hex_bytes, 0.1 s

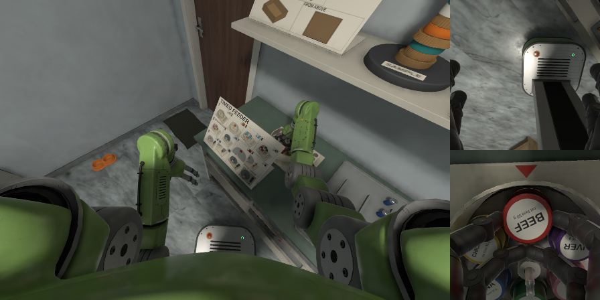R 331 709 468, -9 99 -7, -66 0 75, 43, tips 19 -27 147, 18 32 147, -18 6 141, -18 -5 140. L -195 605 235, 0 100 0, 100 0 -6, 126, tips 18 74 147, 18 -74 147, -18 -74 147, -18 74 147. Base. Camera 785, 0 85 53, 100 0 0

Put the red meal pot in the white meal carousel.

806801810800800800C6B800800800800800800800800800800800800805800802800800800000800800800800800800800800800800800800800800800
